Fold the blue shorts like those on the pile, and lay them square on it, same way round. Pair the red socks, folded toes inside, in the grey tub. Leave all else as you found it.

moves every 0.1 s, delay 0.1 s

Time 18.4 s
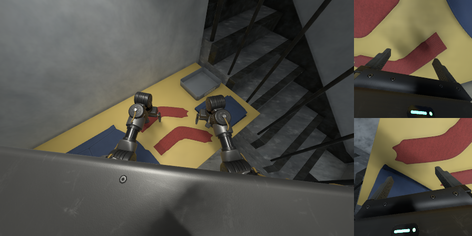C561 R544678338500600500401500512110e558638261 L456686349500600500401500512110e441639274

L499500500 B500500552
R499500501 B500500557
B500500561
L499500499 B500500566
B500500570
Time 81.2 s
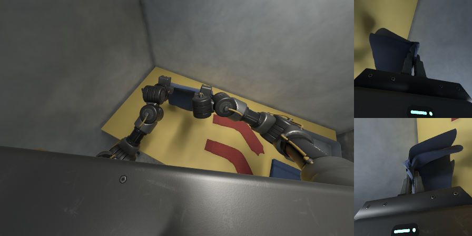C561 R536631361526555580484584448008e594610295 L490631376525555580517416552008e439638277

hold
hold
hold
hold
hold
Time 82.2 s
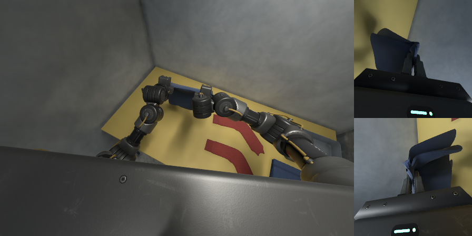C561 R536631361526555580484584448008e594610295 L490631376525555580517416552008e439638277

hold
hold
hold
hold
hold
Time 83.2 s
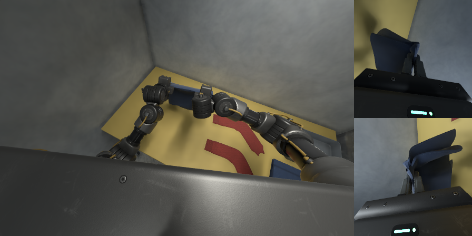C561 R536631361526555580484584448008e594610295 L490631376525555580517416552008e439638277

B500500501
B498500508
B495500520
B492500534
R498499499 L497499499 B489500547
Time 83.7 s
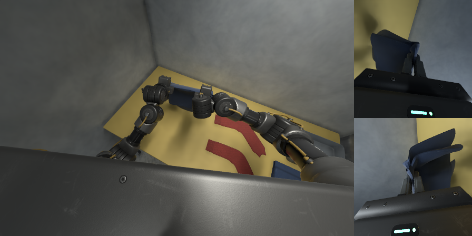C561 R536631361525555580483584448008e594610294 L490631376525555580517416552008e439638277

R497499499 B486499558
L497499499 B483499567
B482499573
R500498499 B481499578
L499499498501499500500 B481499581
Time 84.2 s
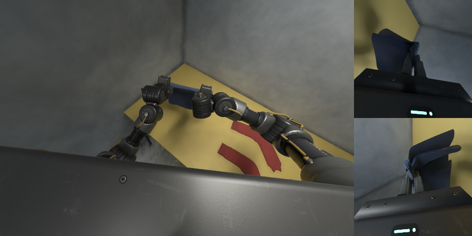C561 R536631361526555580484584448008e596610294 L490631376525555580517416552008e441638279

B480498582
R500500499 B480498582
B481499576
B483499568
L502499500 B485499561
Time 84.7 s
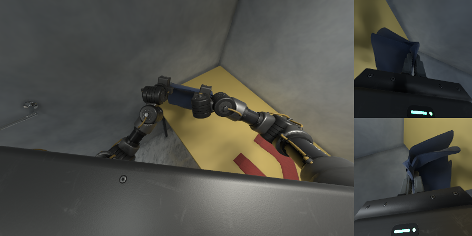C561 R536631362526555580484584448008e596610294 L490631376525554580516416552008e441638279

L502499500500500500500 B487499553
L502500501 B490499540
R501500500 B493500528
R502500500 B496500514
R503500500 L503499500 B494500505
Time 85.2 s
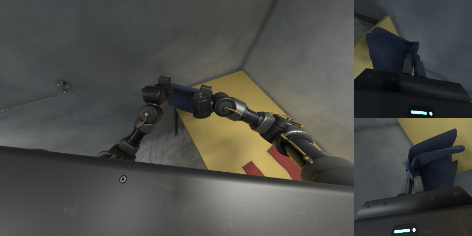C561 R536631362526554580484584448008e595610296 L490631376525554580516416552008e440638277

B485500500
L501499499 B470500499
B455500499
B444500499
B439500499
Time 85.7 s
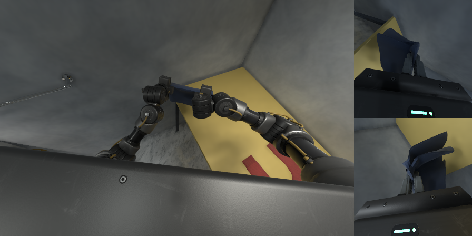C561 R536632361526555579483583447008e594609296 L490632375525555580517416552008e439638278

B439500499
B444500500
B453500500
B466500500
B483500500
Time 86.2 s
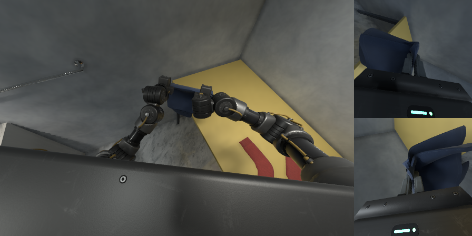C561 R536631362526554580484584448008e594610298 L490631376525554580517416552008e439638279

B494500497
B500500491
B501500483
B501500474
R502498496 L501498497 B500500466
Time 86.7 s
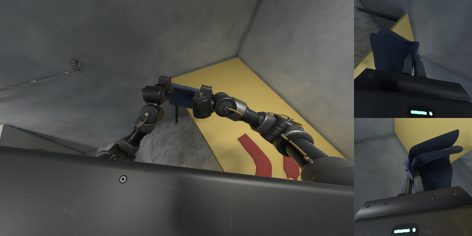C561 R537631361526555580484584448008e594610294 L490632376525555580517416552008e439638276

B500500458
L501499499 B500500451
L501500501500501500500 B500500443
B500500437
B500500431
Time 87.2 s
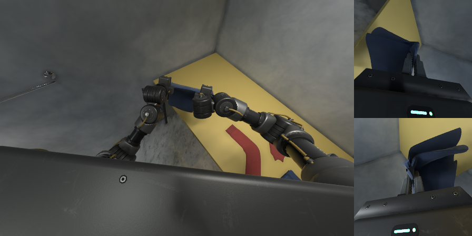C561 R537631361526555580484584448008e593610297 L491631376526554580517416552008e438638275

R502499498 L501498498 B500500426
B500500421
L501499499 B500500418
R500499500 B500500414
B500500414
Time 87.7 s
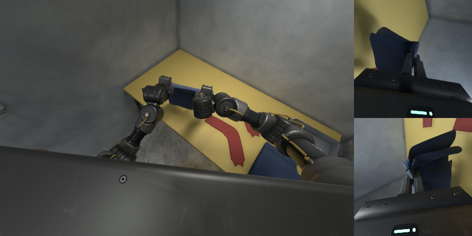C561 R537631361525555580484584448008e595610295 L491631376526554580517416552008e439638277

B500500412
L500499499 B500500411
B500500412
B500500413
B500500415
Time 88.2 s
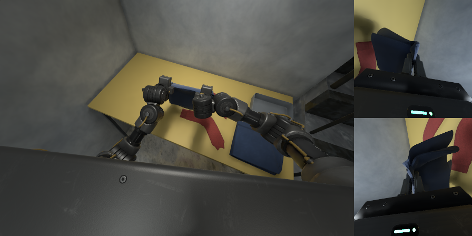C561 R537631361525555580484584448008e592610298 L491631376526554580517416552008e438638275

R500499499501501500500 B500500418
R500499499 B500500422
B500500426
B500500431
B500500437
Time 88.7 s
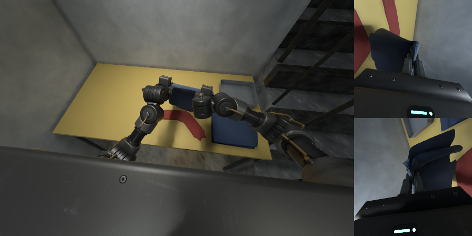C561 R537631361526554580483584449008e593609298 L491631376526554580517416552008e438638275

R499499499 B500500445
L498499500 B500500451
R498499499500500500500 B500500458
R499500500 B500500467
R499500500 L499500499 B500500474
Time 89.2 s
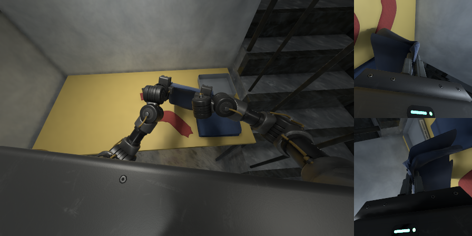C561 R537631361526554580483584448008e594609297 L491631376526554580517416552008e439638276

L498500499 B500500483
R498499500 L497500499500499500500 B500500491
L498499500
hold
R500500500500500500500
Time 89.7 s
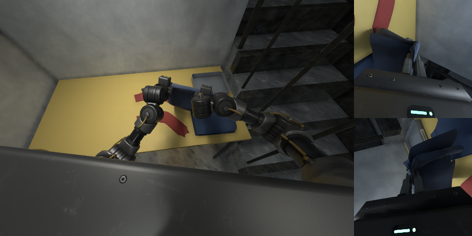C561 R536631362526554580483584448008e594609296 L490631376525555580516416552008e439638277

hold
R501499499
hold
hold
hold
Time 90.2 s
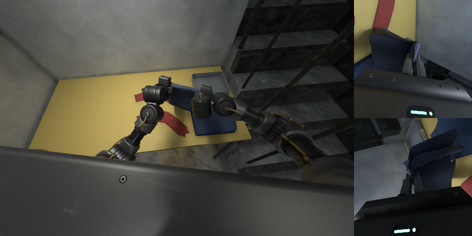C561 R537631361526554580483584448008e594609296 L490631376525555580516416552008e439638277

hold
hold
hold
hold
hold
hold
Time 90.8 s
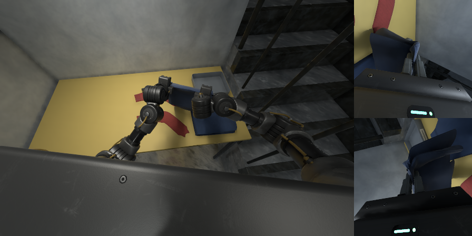C561 R537631361526554580483584448008e594609296 L490631376525555580516416552008e439638277

hold
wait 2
B500500499
B500500491
B500500476
L501499499 B500500458
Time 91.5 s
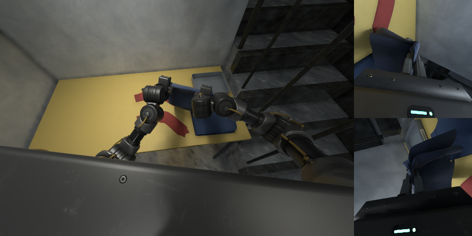C561 R537631361526554580483584448008e595609295 L490631376525555580516416552008e439638277

R503500499 L503499499 B500500443
R504500499 L504499500 B500500433
B500500431
R501499499 B500500434
B500500443
